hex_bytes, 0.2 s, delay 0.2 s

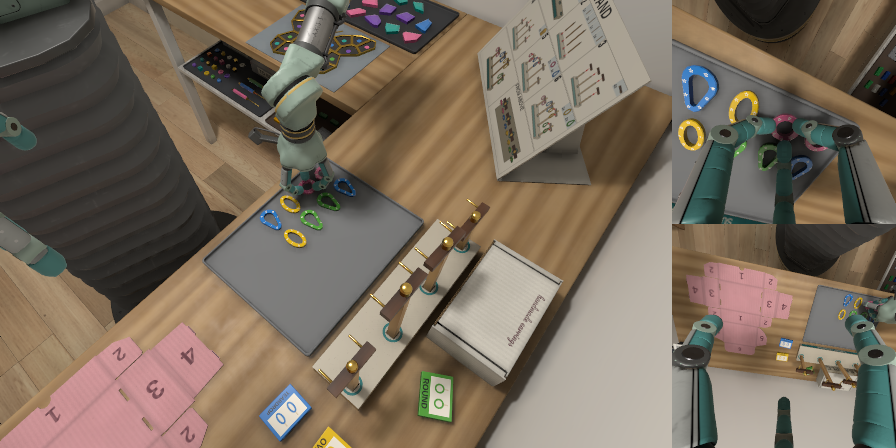R -290 254 167, 0 100 0, 87 0 50, 142, tips 0 -82 147, 71 41 147, -71 41 147. L -83 663 500, 0 100 0, -25 0 97, 23, tips 0 20 145, 18 -9 145, -17 -9 146. Base. Camera 690, -3 86 52, 100 3 0

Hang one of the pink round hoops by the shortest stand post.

8008008008008008000008008008008008008008008008007517AC7A67DA736968F05800800800800800800800800800800800800
